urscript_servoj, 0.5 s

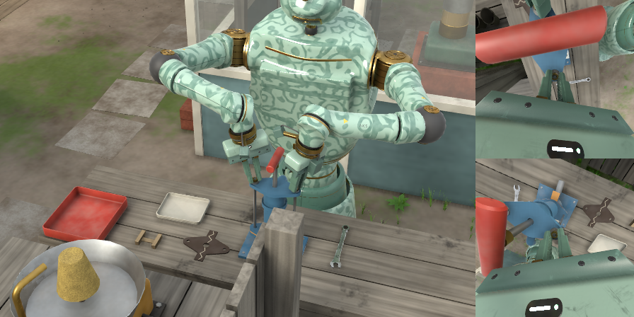R joints 118 22 -96 90 -100 93 4, 532 -37 247, -1 21 -98, 57 -81 -18, 13. L joints 108 29 -83 93 135 -108 -15, 531 77 247, -2 -20 -98, -91 41 -7, 12. Torso joints 221. Base. Camera 1804 385 1316, -75 -28 -60, -33 94 -2
servoj([2.0529, 0.3916, -1.6836, 1.5759, -1.7410, 1.6288, 0.0695]) # right
rq_move(226) # right
servoj([1.8792, 0.4996, -1.4450, 1.6295, 2.3503, -1.8792, -0.2583]) # left
rq_move(226) # left
set_torso([0.221])
set_base([0.000, 0.000, 0.0000])

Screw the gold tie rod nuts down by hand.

servoj([2.0090, 0.3923, -1.6369, 1.5638, -1.7883, 1.6711, 1.2794]) # right
rq_move(255) # right
servoj([1.6965, 0.4608, -1.1986, 1.6392, 2.3176, -2.1248, -1.3275]) # left
rq_move(254) # left
set_base([0.000, 0.000, -0.0001])
